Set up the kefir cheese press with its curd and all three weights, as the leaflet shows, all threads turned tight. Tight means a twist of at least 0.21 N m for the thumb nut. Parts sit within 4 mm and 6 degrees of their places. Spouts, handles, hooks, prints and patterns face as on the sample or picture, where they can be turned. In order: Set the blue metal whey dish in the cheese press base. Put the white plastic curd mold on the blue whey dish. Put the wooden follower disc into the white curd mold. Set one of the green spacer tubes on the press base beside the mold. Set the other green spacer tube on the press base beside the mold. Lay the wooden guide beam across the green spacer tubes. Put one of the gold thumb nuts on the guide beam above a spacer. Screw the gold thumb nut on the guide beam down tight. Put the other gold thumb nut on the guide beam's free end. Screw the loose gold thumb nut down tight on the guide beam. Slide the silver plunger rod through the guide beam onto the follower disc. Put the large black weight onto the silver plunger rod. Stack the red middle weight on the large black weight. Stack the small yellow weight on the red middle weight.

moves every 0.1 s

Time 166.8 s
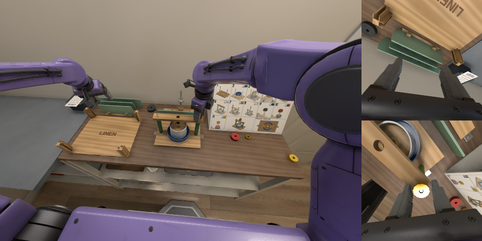C551 R519611347500600500553500585038e543517277 L399602369488591541404500472074e392523269

R500500500500439500500e528502510
R500500500500435500500
R500500500500434500500
R500500500500434500500e531507513
R500500499500434500500
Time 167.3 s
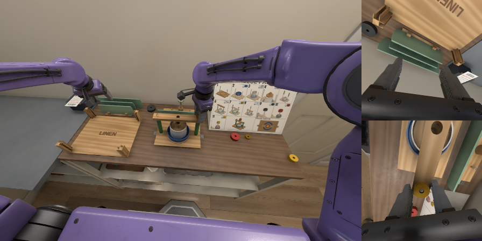C551 R518611347500600500457500590038e556519281 L399602369488591541404500472074e392523268

R500500500500434500500
R501500500500434500500
R501500500500434500500e528516513
R500500500499434500500
R500501500499434500500
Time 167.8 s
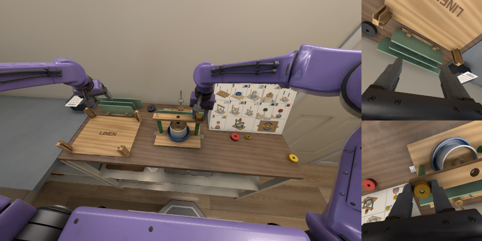C551 R518611347500600500400500509038e569525287 L399602368488591541404500472074e392523269

R500500500500434500500e523520512
R500500500500434500500
R500500500500434500500e521522511
R500500500500434500500
R500500500500434500500e518523510
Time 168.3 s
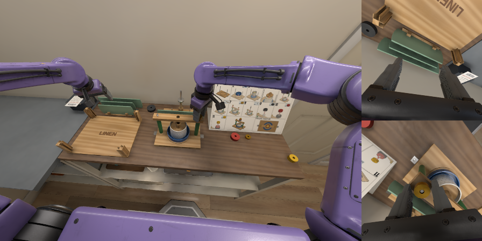C551 R518611347500600500434500425038e578534292 L399602369488591541404500472074e392523268

R500500500500434500500
R500500500500434500500
R500500499500434500500e512524508
R500500499500434500500
R500501500500434500500
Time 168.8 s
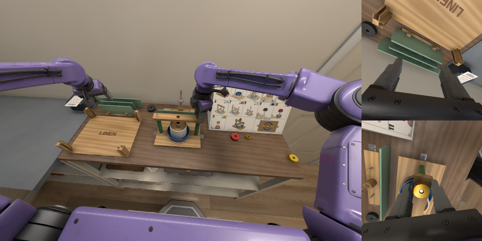C551 R519610347500600500541500409038e584544296 L399602368488591541404500472074e392523268

R500500500500434500500e508523507
R500500500500438500480
R500500500500461500500
R500500500500490500500
R500501499500524500500e498493498
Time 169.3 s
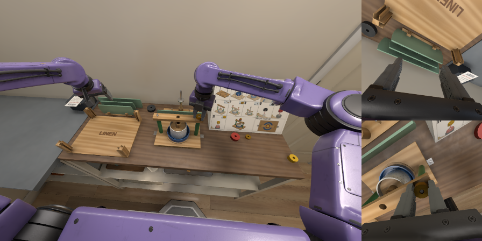C551 R518610347500600500592500460027e587552298 L399602368488591541404500472074e392523268

R500501499500548500500
R500501499500561500500e494480494
R500501499500565500500
R500501499500566500500e491478493
R500501500500567500500
